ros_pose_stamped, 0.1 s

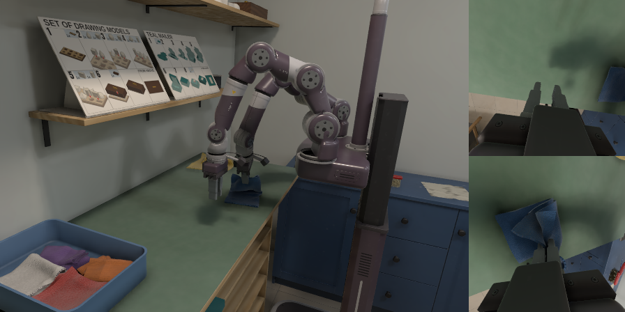R 363 32 952, 6 -41 -91, 13 -90 41, 7. L 375 310 990, 0 0 -100, 0 -100 0, 26. Base. Camera -82 1281 1463, 36 -89 -29, -92 -39 5
right_pose: {position: {x: 0.3635, y: 0.0316, z: 0.9523}, orientation: {x: 0.975, y: 0.069, z: 0.017, w: 0.210}}
right_gripper: {position: 0.0075}
left_pose: {position: {x: 0.3746, y: 0.3097, z: 0.9898}, orientation: {x: 1.000, y: 0.002, z: -0.002, w: 0.001}}
left_gripper: {position: 0.0257}
base: {forward: 0.0000, left: 0.0000, turn_left: 0.000}

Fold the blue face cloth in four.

right_pose: {position: {x: 0.3609, y: 0.0478, z: 0.9342}, orientation: {x: 0.973, y: 0.073, z: 0.021, w: 0.216}}
right_gripper: {position: 0.0050}
left_pose: {position: {x: 0.3745, y: 0.3093, z: 0.9898}, orientation: {x: 1.000, y: 0.002, z: -0.002, w: 0.001}}
base: {forward: 0.0000, left: 0.0001, turn_left: 0.000}
